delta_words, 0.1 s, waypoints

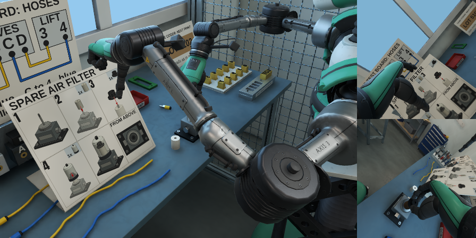R 43 509 845, -1 100 1, -47 1 -88, 14, tips 15 31 124, 24 60 125, 6 61 125, -10 40 59, -21 40 53. L -172 336 681, -34 90 26, 47 40 -79, 96, tips 15 12 123, 24 -105 124, 6 -106 125, -10 -40 67, -22 -39 60. Base. Camera 627, -1 56 83, 100 1 0

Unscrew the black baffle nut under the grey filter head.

R up 1 tipaway 1 ccw 39 tipright 1 close 13t501519492i498489496m500489496r500502497l500502497 L right 0 tipaway 0t500500500m500500500r500500500l501500500 B500500500
